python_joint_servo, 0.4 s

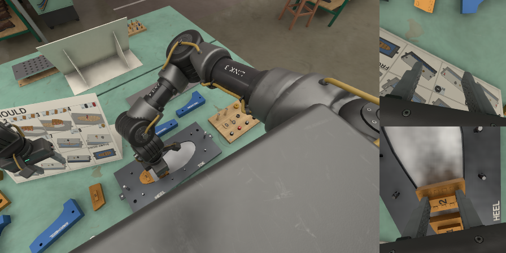R joints 77 0 -117 107 -68 -20 101, 350 -37 850, 0 -1 -100, -100 -10 0, 39. L joints 96 34 -120 101 -62 0 155, 510 276 947, 0 0 -100, 1 100 0, 60. Torso joints 837. Base. Head -31 59. Camera 109 -35 1517, 44 -26 -86, -51 -86 0
right.servo_j([1.351, 0.000, -2.043, 1.875, -1.189, -0.348, 1.764])
right.gripper.move(0.039)
left.servo_j([1.673, 0.601, -2.101, 1.768, -1.090, -0.006, 2.708])
left.gripper.move(0.060)
torso.move(0.837)
base.move(0.000, 0.000, 0.000)
head.move(-0.536, 1.032)

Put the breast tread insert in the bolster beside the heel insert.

right.servo_j([1.342, -0.046, -2.032, 1.828, -1.197, -0.333, 1.768])
right.gripper.move(0.000)
left.servo_j([1.673, 0.600, -2.101, 1.768, -1.091, -0.006, 2.708])
